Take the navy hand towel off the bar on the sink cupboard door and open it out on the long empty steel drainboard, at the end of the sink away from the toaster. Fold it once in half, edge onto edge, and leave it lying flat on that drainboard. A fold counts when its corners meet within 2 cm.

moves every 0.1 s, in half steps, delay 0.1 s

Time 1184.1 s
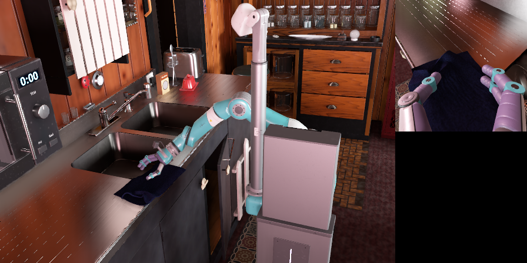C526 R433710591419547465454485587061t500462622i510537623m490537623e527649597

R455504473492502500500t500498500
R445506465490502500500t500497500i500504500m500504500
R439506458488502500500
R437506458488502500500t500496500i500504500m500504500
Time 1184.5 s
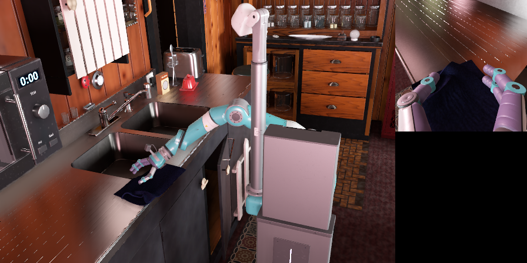C526 R423711583419545463455491589067t500459623i510540624m490540623e523656593

R435504458490500500500
R435504460490500500500t500497500i500503500m500503500
R443504468490502500500
R455502477492502500500
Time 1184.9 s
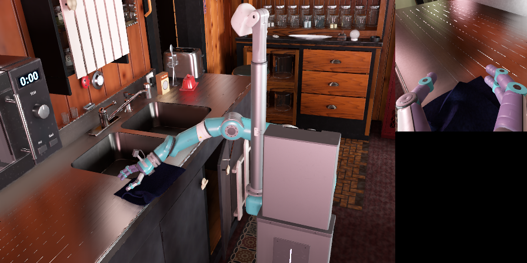C526 R413712574419543461456498590074t500456623i510543624m490543623e518669589

R468500489
R478500497
hold
hold
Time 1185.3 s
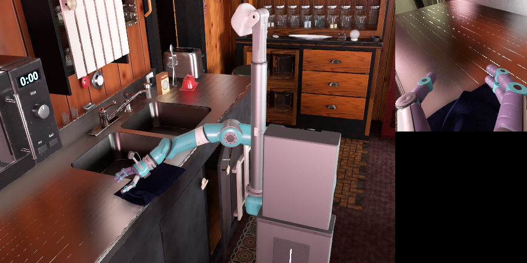C526 R411712573418542461456499590074t500455623i510544624m490544623e517672588

R486508508504502502500
R490516512510502504500
R496524518518504504500
R499532522522504505500t500501500i500501500
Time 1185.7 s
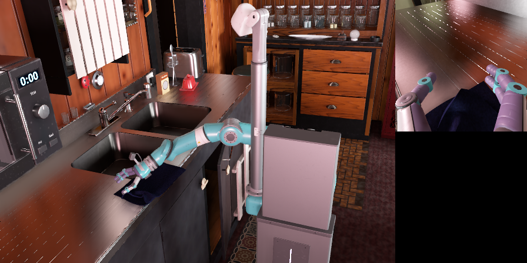C526 R412715574416542465458492590074t500455623i510544624m490544623e517670588

R499534520520504505500i500499500m500499500
R498532516516504502500t500501500i500498500m500498500
R494528512512504500500t500504500m500497500
R490524508510504500500t500501500m500498500
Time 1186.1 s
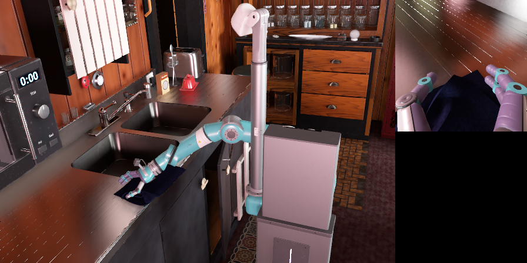C526 R414721578414544473461480590071t500457623i510543624m490542623e518668587

R490520506506502500500t500503500i500498500m500497500
R488516506504500500500t500499500i500499500m500500499
Rt500502500i500498500m500497500
Rt500499500i500500499m500501500
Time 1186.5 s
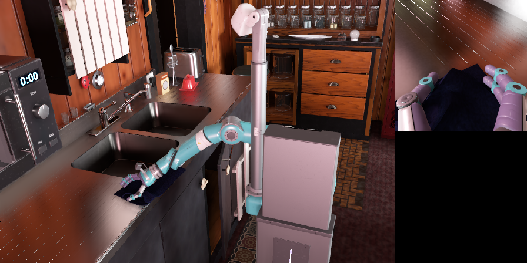C526 R415724578414545475462476589069t500458623i510542624m490540623e517669587

hold
Ri500501500
hold
hold
R488502504
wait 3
